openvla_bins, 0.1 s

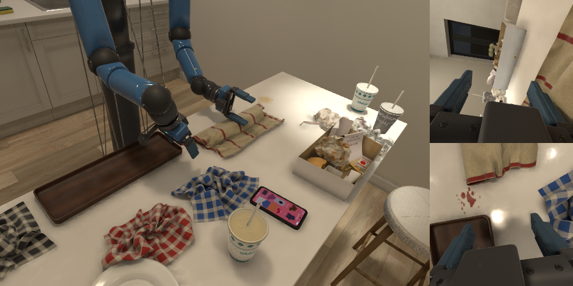R -101 8 888, 21 53 82, 73 48 -49, 94. L 119 -116 1022, 80 50 -33, -18 73 66, 93. Base. Camera 1560, 9 -77 -63

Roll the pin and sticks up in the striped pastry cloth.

128 128 128 128 128 128 255 129 129 128 128 128 128 255 128 128 128
